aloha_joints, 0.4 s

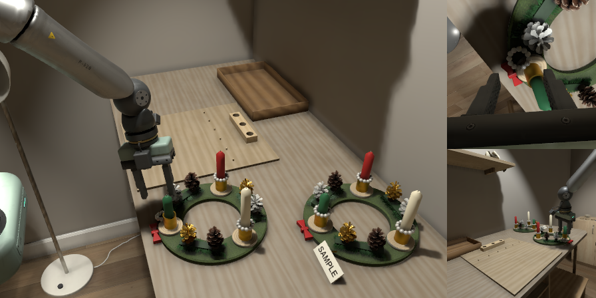R joints 32 19 35 124 -39 43 -39, 461 -71 980, 8 -25 -96, 92 -34 17, 53. Torso joints 539. Camera 387 -767 1572, 26 78 -57, 94 -33 -1
[0.566, 0.328, 0.604, 2.158, -0.679, 0.745, -0.675, 0.48, 0.539]

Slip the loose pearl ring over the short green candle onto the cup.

[0.556, 0.390, 0.599, 2.171, -0.766, 0.715, -0.599, 0.48, 0.539]
